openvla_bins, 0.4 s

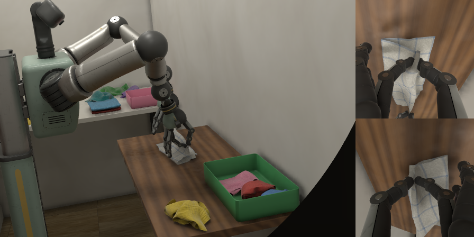R 30 96 1889, 39 85 34, -88 46 -12, 0, tips 0 -11 144, 23 78 145, 0 7 146, -23 77 145. L -23 34 2090, 16 94 29, 95 -23 22, 0, tips 0 7 145, 23 -78 145, 0 -7 149, -23 -88 141. Base. Camera 686, -9 -96 -27

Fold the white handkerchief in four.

146 134 138 130 130 119 0 128 128 128 128 128 128 128 128 128 128 128 128 151 139 141 127 127 133 0 128 128 128 128 128 128 128 128 128 128 128 128 128 128 128
